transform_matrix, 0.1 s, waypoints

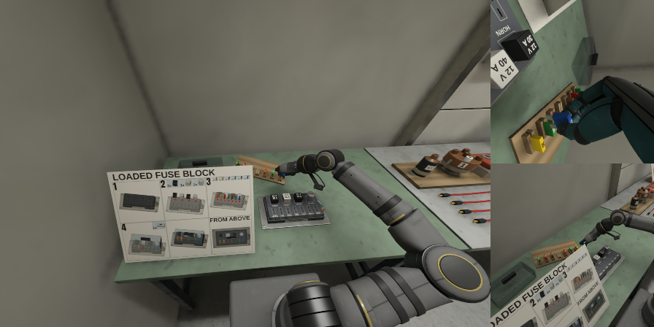R 496 -53 109, 53 -10 -84, 21 98 2, 5, tips 12 30 104, 18 47 106, 4 48 105. Base. Camera 23 151 592, 75 -7 -66, -9 -100 0
matrix: -0.820 0.214 0.531 0.496 0.191 0.977 -0.098 -0.053 -0.540 0.021 -0.841 0.109; gripper: 0.005; thumb: 0.012 0.030 0.104; index: 0.018 0.047 0.106; middle: 0.004 0.048 0.105
base: 0.000 0.000 0.000

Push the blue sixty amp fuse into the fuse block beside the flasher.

matrix: -0.829 0.188 0.526 0.442 0.171 0.982 -0.081 -0.095 -0.532 0.023 -0.846 0.118; gripper: 0.000; thumb: 0.014 0.041 0.101; index: 0.018 0.040 0.103; middle: 0.004 0.045 0.104
